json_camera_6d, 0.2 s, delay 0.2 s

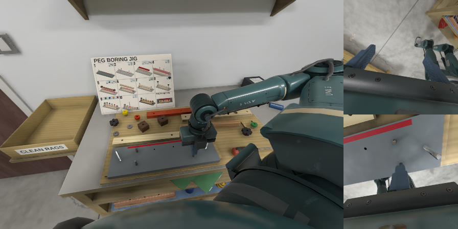R 84 137 496, 0 75 67, 99 -10 11, 0. L -558 284 1, 0 74 67, 81 -39 44, 110. Base. Head -36 42. Camera 501, 0 -75 -67
{"right": {"position": [0.084, 0.137, 0.496], "rotation": [-0.155, -0.659, 0.736, 0.988, -0.105, 0.114], "gripper": 0.000}, "left": {"position": [-0.558, 0.284, 0.001], "rotation": [-0.586, -0.541, 0.603, 0.810, -0.391, 0.436], "gripper": 0.110}, "base": [0.000, 0.000, 0.000], "head": [-0.626, 0.731]}

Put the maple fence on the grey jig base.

{"right": {"position": [0.047, 0.109, 0.498], "rotation": [0.237, -0.651, 0.721, 0.972, 0.156, -0.178], "gripper": 0.040}, "left": {"position": [-0.558, 0.283, 0.002], "rotation": [-0.586, -0.540, 0.604, 0.810, -0.391, 0.437], "gripper": 0.110}, "base": [0.000, 0.000, 0.000], "head": [-0.625, 0.731]}
